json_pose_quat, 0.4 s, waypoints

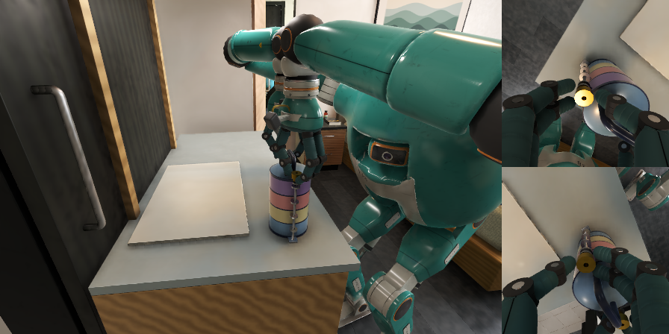R 392 -63 864, 1 0 -100, -69 72 -1, 18, tips 0 -19 146, 12 17 146, -12 15 145. L 432 41 866, 0 0 -100, 24 -97 0, 22, tips 0 20 145, 12 -19 147, -12 -19 147. Base. Camera 694 406 1077, -37 -83 -41, -91 42 -2
{"right": {"position": [0.392, -0.063, 0.864], "rotation": [0.003, -0.373, 0.928, -0.003], "gripper": 0.018, "thumb": [0.000, -0.019, 0.146], "index": [0.012, 0.017, 0.146], "middle": [-0.012, 0.015, 0.145]}, "left": {"position": [0.432, 0.041, 0.866], "rotation": [0.001, 0.992, 0.123, 0.001], "gripper": 0.022, "thumb": [0.000, 0.020, 0.145], "index": [0.012, -0.019, 0.147], "middle": [-0.012, -0.019, 0.147]}, "base": [0.000, 0.000, 0.000]}

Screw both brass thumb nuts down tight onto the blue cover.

{"right": {"position": [0.392, -0.062, 0.867], "rotation": [0.002, -0.393, 0.919, -0.002], "gripper": 0.020, "thumb": [0.000, -0.020, 0.146], "middle": [-0.012, 0.017, 0.147]}, "left": {"position": [0.433, 0.041, 0.870], "rotation": [-0.005, 0.989, 0.145, 0.001], "gripper": 0.023, "thumb": [0.000, 0.021, 0.145]}}
